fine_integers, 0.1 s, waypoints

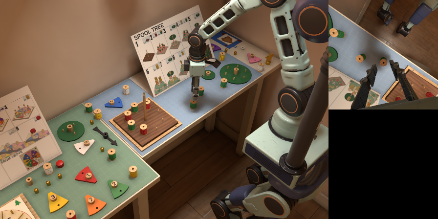R 446 72 92, -1 0 -100, -77 64 1, 46. Base. Camera -345 927 1125, 54 -46 -70, -65 -76 0
44559,7219,9211,13279,-28354,-10,4615,0,0,0

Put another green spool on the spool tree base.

44482,7283,7709,13280,-28354,-7,4615,0,0,0
